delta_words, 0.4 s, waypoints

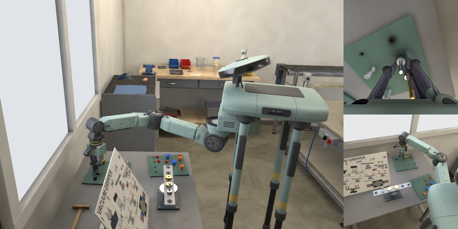R -352 819 1302, 0 100 0, -90 0 43, 20. Base. Camera 860, 1 36 93, 100 -4 0

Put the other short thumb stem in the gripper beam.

R right 10 up 36 near 3 ccw 8 close 20 B501500500
